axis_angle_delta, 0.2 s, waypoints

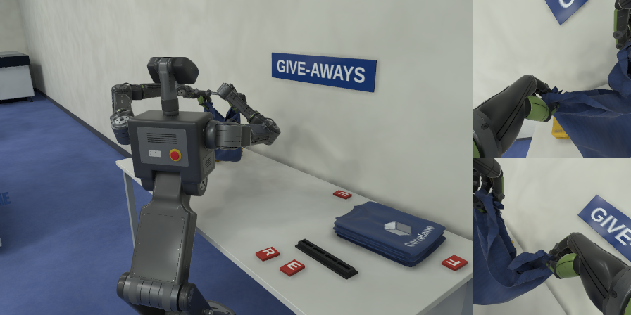R 618 -74 378, 43 -2 -90, 90 -7 43, 0, tips 16 45 122, 21 57 126, 2 54 125, -12 49 122, -28 50 110. L 677 114 374, 38 -18 -91, -84 34 -42, 3, tips 21 -44 121, 21 -64 126, 4 -61 125, -13 -54 122, -28 -56 109. Base. Camera -1277 -672 828, 90 29 -34, 29 -96 -3

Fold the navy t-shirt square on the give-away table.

right position: -0.1 2.6 -0.1; rotation: -0.01 0.02 -1.00 4.0; thumb: 0.6 3.7 -2.4; index: -0.2 -2.8 -1.4; middle: 0.3 -1.2 -0.7; ring: 0.0 -0.1 0.0; little: 0.0 0.0 0.0
left position: 3.0 0.6 0.0; rotation: 0.02 -0.20 -0.98 3.1; gripper: 0.0; thumb: 0.1 -3.4 -2.2; index: -0.1 3.0 -1.3; middle: 0.1 1.3 -0.7; ring: 0.0 -0.1 0.0; little: 0.0 0.0 0.0
base: 0.0 0.0 0.0
